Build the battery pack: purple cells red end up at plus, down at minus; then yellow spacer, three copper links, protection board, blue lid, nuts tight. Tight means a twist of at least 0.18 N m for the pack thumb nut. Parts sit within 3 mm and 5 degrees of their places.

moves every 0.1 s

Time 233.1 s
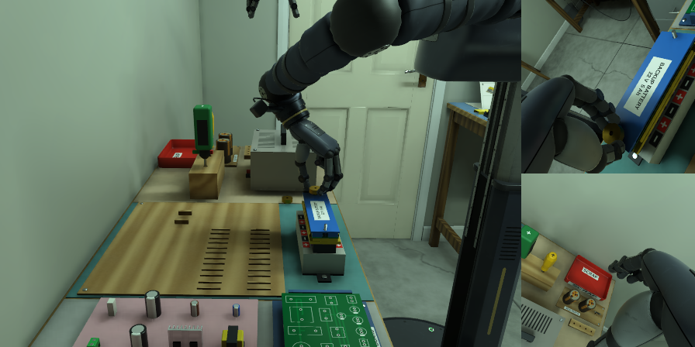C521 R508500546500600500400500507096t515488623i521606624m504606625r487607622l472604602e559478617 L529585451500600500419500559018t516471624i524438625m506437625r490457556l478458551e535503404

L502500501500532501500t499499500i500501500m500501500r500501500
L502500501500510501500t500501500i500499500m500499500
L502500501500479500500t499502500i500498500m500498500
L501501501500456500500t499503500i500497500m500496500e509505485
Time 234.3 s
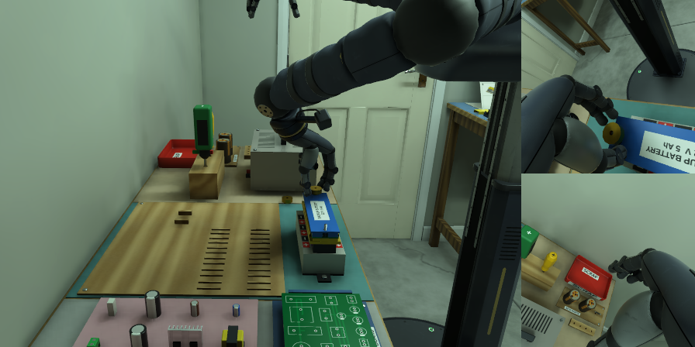C521 R509500546500600500400500507096t515488623i521606624m504606625r487607622l472604602e559478617 L529585451501600499431500428032t515477625i524430625m506430625r490459564l478460558e554504382

L501500500500447501500e536491472
L501500500501450501500i500499500
L501500500501457501500r500501501
L501500500500463501500
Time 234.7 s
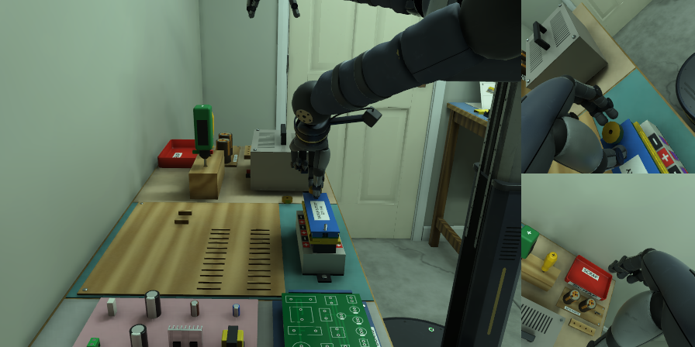C521 R509500546500600500400500507096t515488623i521606624m504606625r487607622l472604602e559477617 L529585451501600500497500400032t515477625i524430625m506430625r490459565l478461559e568501372

L500500501500466501500t500494500i500504500m500505500
L501500501501468500500
L501500501501470500500i500504500m500505500e516506494
L501500501500471500500t500495500i500504500m500505500e517513495
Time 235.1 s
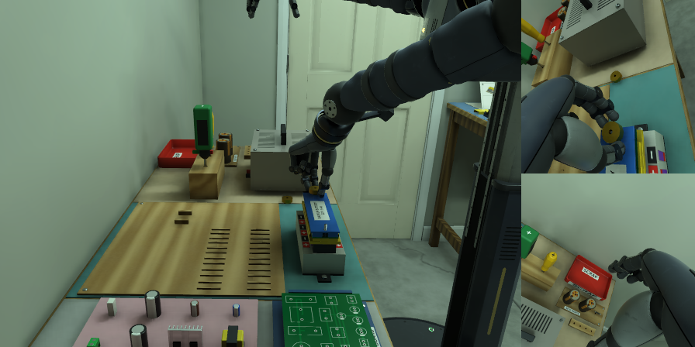C521 R509500546500600500400500507096t515488623i521606624m504606625r487607622l472604602e559478617 L529585451500600500538500408024t515472625i524433625m506434626r490460566l478461559e575501368

L500499500500479500500t500500499i500504500m500501500
L499499500500490500500i500504500
Lt500501500i500505500m500500499
Lt500495499i499501499m500504498
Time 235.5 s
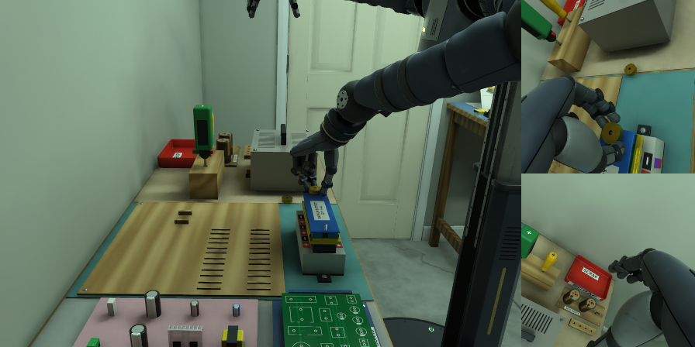C521 R509500546500600500400500507096t515488623i521606624m504606625r487607622l472604602e559477617 L529585452501600500560500420022t515473624i524437626m506434626r490460566l478461559e578504368

Lt501489498i499502499m500506498r500500498l501500498
L500500499t500491498i499501499r500500497
L500500499500504500500t500491498i499503499l501500497
L500500500500515500500t500490498i499504499m499506498r500500497
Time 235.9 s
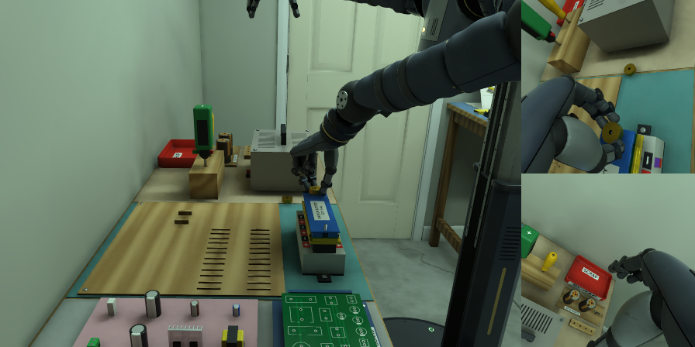C521 R509500546500600500400500507096t515488623i521606624m504606625r487607622l472604602e559477617 L529585451500600500558500418020t516471624i524436625m507436625r490460564l479461557e578503368

L500500500500525500500i499505499r500500497l500500498
L500500499500528500500r500500497l500500498
L499500499500531500500m500506498r500500497l500500498
L500500500500534500500t499489497r500500497l500499498
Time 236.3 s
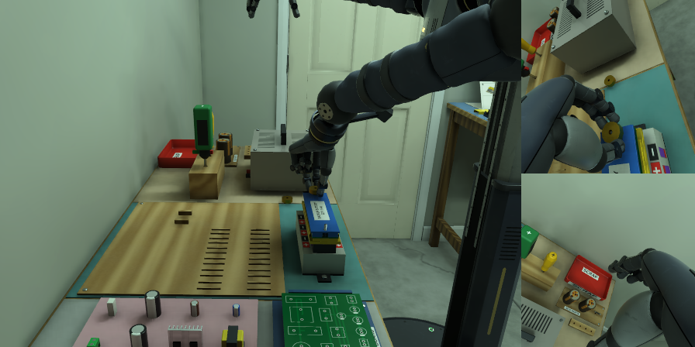C521 R509500546500600500400500507096t515488623i521606624m504606625r487607622l472604602e559477617 L529585451500600500522500402019t516470624i524437625m506436625r490460560l479460555e573502369

L500500500500536500500t499487496i499506498m500507497l500499498
L500500500500541500500t499488496r500499498l500499498
L500500501500547500500t499487496l500499498e468507520
L500500501500551500500m500508497
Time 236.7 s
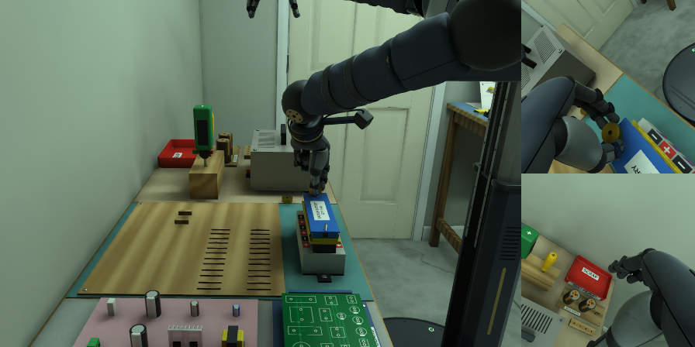C521 R509500545500600500400500507096t515488623i521606624m504606625r487607622l472604602e559478617 L529585451500600500462500407019t515471624i523438625m506436625r491460558l478459552e563505375

L500500501500552500500t500486496m500507498r499499499l500499499
L500500501500552500500t499486496e465504530
L500500501500551500500
L501500502499551500500r500498499
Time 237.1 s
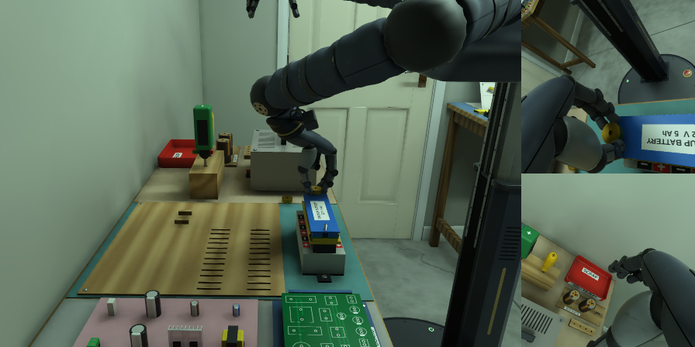C521 R509500545500600500400500507096t515488623i521606624m504606625r487607622l472604602e559478617 L529585451500600501409500459019t516471624i523438625m506437625r490459557l478458551e548507387

L501500502499552500500e472498532
L501500502499552500500e474492531
L501500502499552500500
L502500501500552500500e482493526
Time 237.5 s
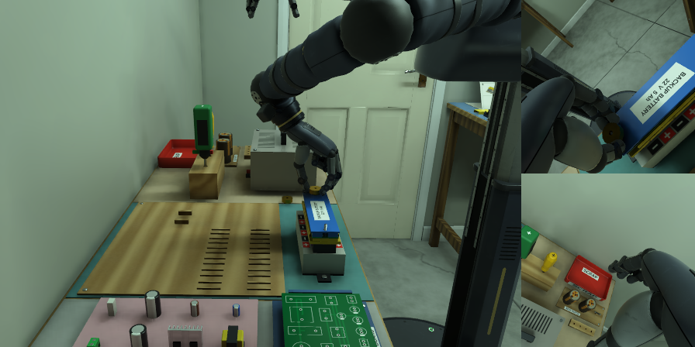C521 R508500545500600500400500507096t515488623i521606624m504606625r487607622l472604602e559477617 L529585451500600500403500525019t516471624i523438625m506437625r490457556l478458551e538505400

L502500501500551501500t498488497i500504499m500505498
L502500501500539501500t499495499i500502500m500502499
L502500501499523500500t500501500i500499500m500499500
L502500501500494500500t500502500i499498500m500498500
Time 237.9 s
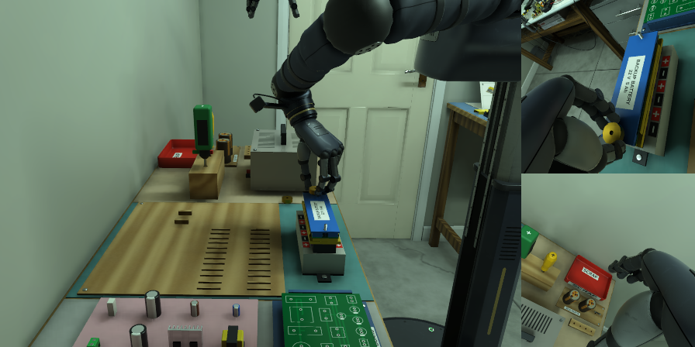C521 R509500546500600500400500507096t515488623i521606624m504606625r487607622l472604602e559477617 L529585451500600500439500579021t517472625i524437625m506436625r490457556l478458551e534503406

L502500500500466501500t499503500i499497500m500497500
L501501499500451501500t499503500i500496500m500496500e512505481
L500501499500448500500t499504500i500495500m500495500r500500503l501502502
L500500499500447500500t499502500r500501504l500501503
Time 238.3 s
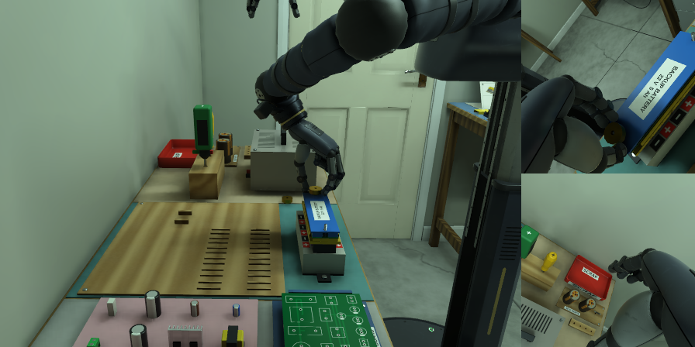C521 R509500546500600500400500507096t515488623i521606624m504606625r487607622l472604602e559477617 L529585452500600500404500528029t516476625i523432625m506432625r490457557l478459551e538505400

L500500499500447500500i500498500r500503505l501502506e522503471
L500500500500448500500r500502505l500500504
L500500500500448501500r500500504l500500502e529499468
L501500499500448501500r500499503l500500502
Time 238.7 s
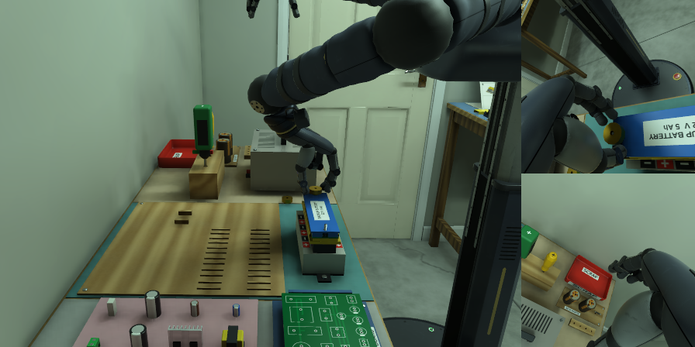C521 R509500546500600500400500507096t515488623i521606624m504606625r487607622l472604602e559478617 L529585452501600499412500452032t515477625i523430625m506430625r490460563l478460557e549506387

L501500500501448501500r500500502e535494468
L501500500501447501500r500500502
L500500500500448501500l500500501
L501500500501453500500r500501501
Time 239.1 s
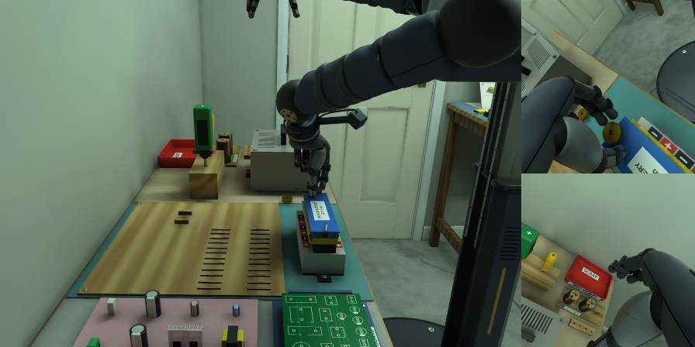C521 R509500546500600500400500507096t515488623i521606624m504606625r487607622l472604602e559478617 L529585451500600499472499404032t515477625i523430625m506430625r490459565l478460558e564504374

L501500500501460501500r500501501e524489485
L501500500500464501500t500496500i500503500m500504500l501501501
L501500501500466500500t500494500i500505500m500505500
L501500501500468500500t500494500m500505500e518506493
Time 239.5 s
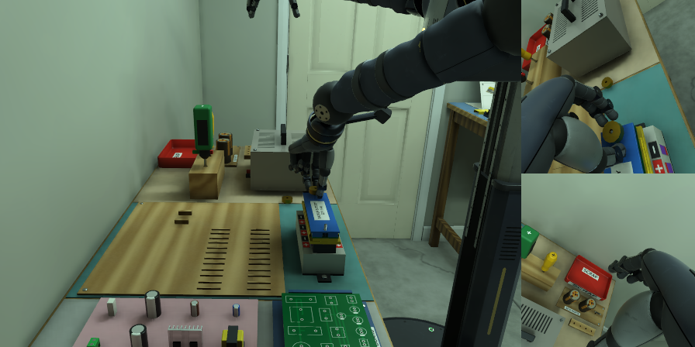C521 R509500546500600500400500507096t515488623i521606624m504606625r487607622l472604602e559477617 L529585451500600500528499404026t515474625i523433625m506433625r490460566l479461559e572500369

L501499501500470500500t500495500i500505500m500505500e519513494
L500500500500476500500t500500499i500505500m501500500
L499500500501487500500i500505500
Lt501493498i500502499m500504498r500500499
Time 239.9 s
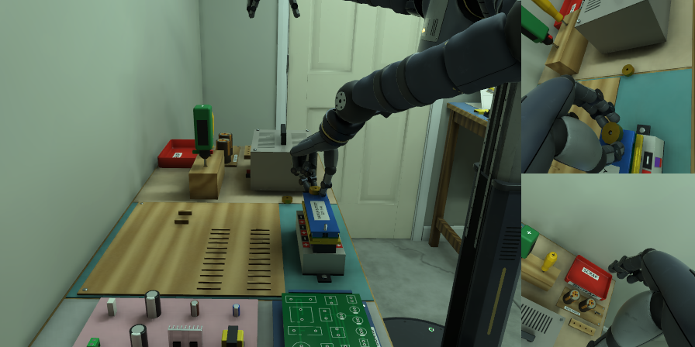C521 R509500546500600500400500507096t515488623i521606624m504606625r487607622l472604602e559478617 L529585452501600500558500418023t514473624i524437626m507434626r490460566l479461559e578504368

Lt502487498i499503499m499506498r500500497l500500498
L500500499t501490499i499501499m499504499
L500500499499506500500t501489498i499503499m500504499r500500497l501500497
L500500500499517500500t501489497i499504498m500505498r500500497l501499497e490491502
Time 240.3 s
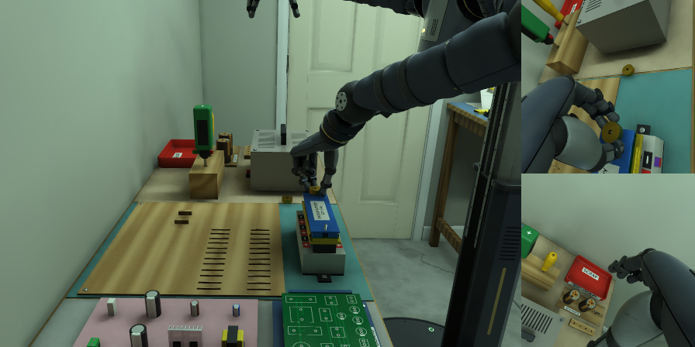C521 R509500546500600500400500507096t515488623i521606624m504606625r487607622l472604602e559478617 L530585451501600500555500417020t515470625i524435626m506435626r490460563l479461557e578504368

L499500500500526500500i499506498m500506498r500500497
L499500500500530500500r500500497l500500498e484491505
L500500500500532500500r500500497l500500498
L500500500500534500500t499488496i499507498m500506498l500500498
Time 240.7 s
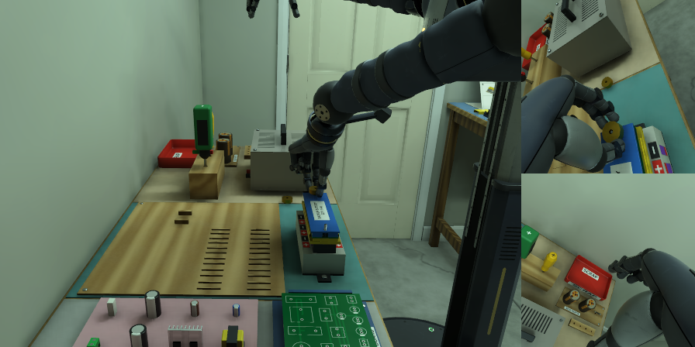C521 R509500546500600500400500507096t515488623i521606624m504606625r487607622l472604602e559477617 L529585451500600499517499401019t516470624i523435625m506436625r490460560l479461554e571501370

L500500501501537500500t499486496r500499497l500499498
L500500501501543500500i499508498m500507498l500499498
L500500501500548500500t498486496e467507522
L501500501500551500500r499499499l500499499
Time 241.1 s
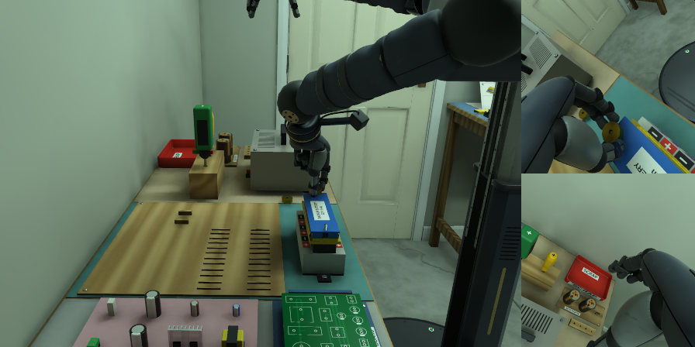C521 R509500545500600500400500507096t515488623i521606624m504606625r487607622l472604602e559478617 L529585451500600500456500410019t516470624i523436625m506436625r491460557l479459552e561504377

L501499501500552500500i499507498l500499499
L501500501499552500500e465504532
L501500501499551500500i499506498r500498499
L501499501499551500500e470499533
